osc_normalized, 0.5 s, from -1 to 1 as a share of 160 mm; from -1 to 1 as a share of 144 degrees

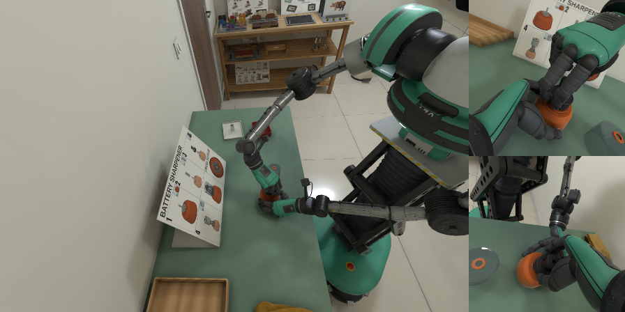R 426 -184 80, 1 1 -100, -44 90 1, 37, tips 15 21 124, 24 73 125, 5 73 125, -10 43 56, -22 41 51. L 428 -174 22, 8 -82 -57, -100 -10 0, 79, tips 15 2 124, 24 -91 126, 6 -93 126, -10 -43 56, -22 -41 51. Base. Camera 666 231 860, -17 -63 -76, -92 37 -10

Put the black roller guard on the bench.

[0.009, -0.002, 0.021, -0.001, -0.002, 0.334, 0.55, 0.000, 0.000, 0.000, 0.000, 0.000, 0.000, 0.000, 0.000, 0.000, 0.000, 0.000, 0.000, 0.000, 0.000, 0.000, 0.000, 0.000, 0.000, 0.000, 0.000, 0.000, -0.35, 0.000, 0.000, 0.000, 0.000, 0.000, 0.000, 0.000, 0.000, 0.000, 0.000, 0.000, 0.000, 0.000, 0.000, 0.000, 0.000, 0.000, 0.000]
